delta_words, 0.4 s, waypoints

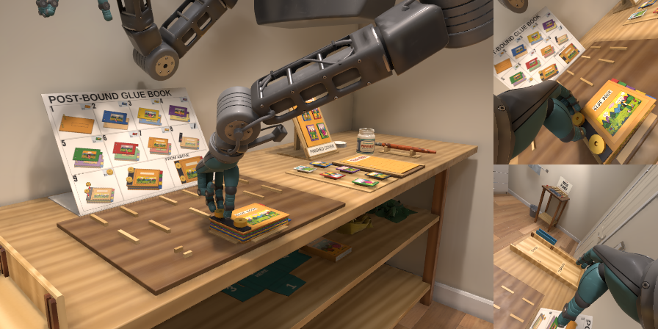R -330 -100 830, 0 100 0, -69 0 -73, 96, tips 15 -12 123, 21 106 124, 4 106 125, -13 107 122. L -49 275 738, 0 100 -1, 47 -1 -88, 34, tips 15 -22 124, 24 -72 126, 6 -71 125, -10 -40 66. Base. Camera 333, 0 24 97, 100 0 0

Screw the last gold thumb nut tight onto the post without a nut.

R right 0 tipaway 0 L left 1 away 3 ccw 34 tipleft 1 close 1t500500500i500500500m500500500r500500500
